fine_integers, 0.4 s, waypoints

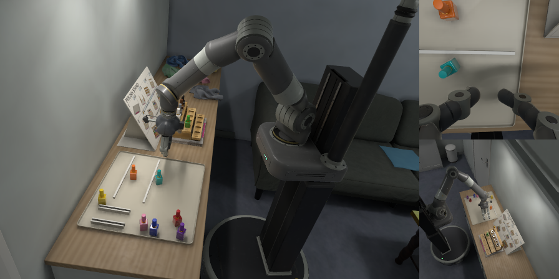R 533 -94 916, -1 -5 -100, -22 -97 5, 24, tips 0 -25 176, 30 124 157, 0 22 178, -30 124 157. Base. Camera 558 920 1687, -16 -81 -57, -99 10 13
53333,-9385,91609,30680,-3430,-110,2382,0,-2486,17567,3034,12430,15717,0,2226,17815,-3034,12445,15709,0,0,0

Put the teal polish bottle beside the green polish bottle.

56000,-2211,89772,30873,-2168,3,2366,0,-2426,17559,3034,12463,15687,0,2239,17810,-3034,12436,15719,16,2,1
